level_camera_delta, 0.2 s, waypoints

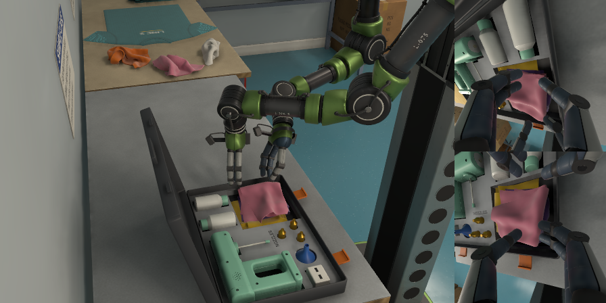R 125 797 1070, -26 88 -40, -28 32 90, 26, tips 0 -22 146, 12 21 147, -12 21 147. L 25 800 1052, 1 92 -39, 11 38 92, 26, tips 0 22 145, 12 -21 147, -12 -21 147. Base. Camera 884, 0 56 83, 100 0 0

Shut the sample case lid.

R500482501500500500499t500499500i500500500m500501500 L500483500500500500501t500500500i500500500m500500500 B500500500
